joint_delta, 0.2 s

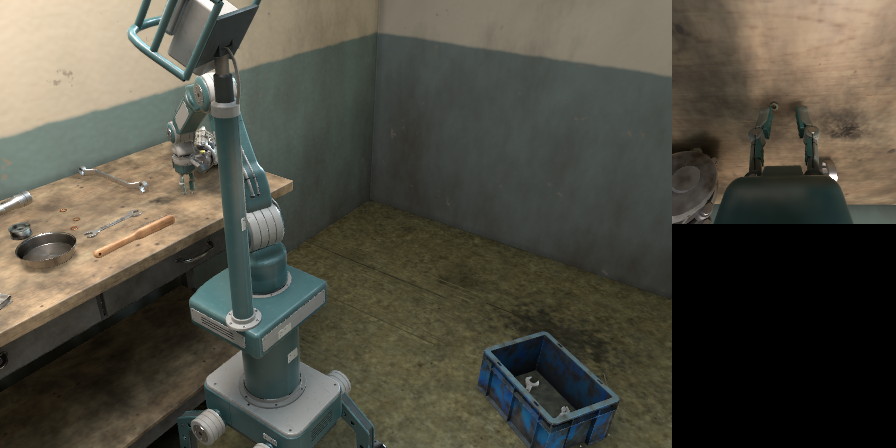R joints 19 25 105 0 50 -20, 484 -156 921, 0 -1 -100, -3 100 -1, 26. Base. Camera -893 938 1748, 50 -71 -49, -81 -58 1

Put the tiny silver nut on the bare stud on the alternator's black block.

R504503497500501482497 B500500500
